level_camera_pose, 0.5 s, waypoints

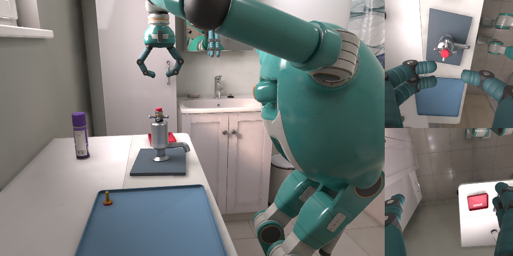R 82 45 1286, 0 100 0, 9 0 -100, 126, tips 0 -75 146, 12 74 147, -12 74 147. L -95 103 908, 0 100 0, 99 0 14, 31, tips 0 24 130, 12 -23 130, -12 -23 130. Base. Camera 374, 0 28 96, 100 0 0
R520511572500600500509500400126t500500500i500500500m500500500 L476526477500600500599500514031t500500500i500500500m500500500 B500500500

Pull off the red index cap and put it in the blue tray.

L475548476500600500599500514030
